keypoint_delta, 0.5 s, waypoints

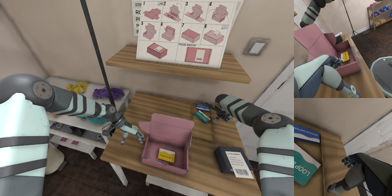R 480 613 453, -1 100 1, 93 0 37, 72, tips 13 -3 104, 18 81 106, 4 81 106, -10 82 102. L -75 549 270, 2 94 -35, -100 -1 -6, 81, tips 13 11 103, 17 -89 104, 3 -89 105, -11 -90 102. Base. Head 0 42. Camera 1456, 0 67 74, 100 0 0

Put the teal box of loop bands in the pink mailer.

R500500500495499497504499501i500500500m500500500r500500500 L534499487494501508494500492t500500500i500499500r500500500 B516497545
